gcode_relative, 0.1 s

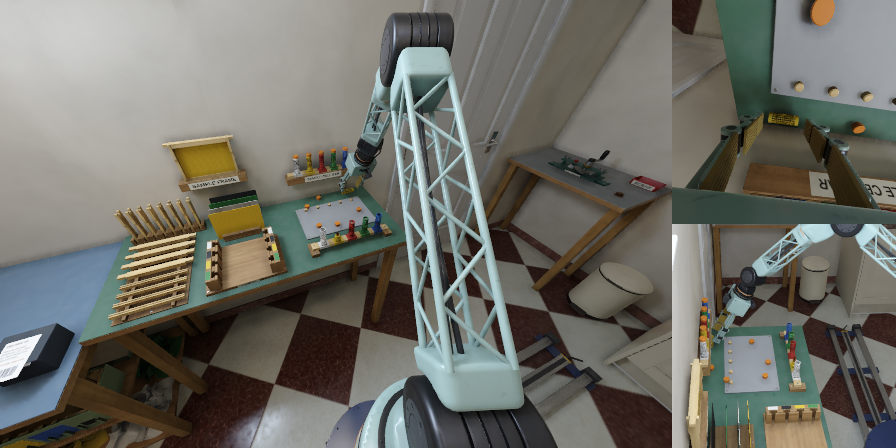R 1026 -288 59, 48 1 -88, -1 100 0, 82. Camera 59 179 710, 70 -28 -66, -37 -93 0

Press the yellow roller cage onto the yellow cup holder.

G91 G1 X1.2 Y-0.6 Z-0.9 A0.1 B-0.1 C-0.4 S81.8
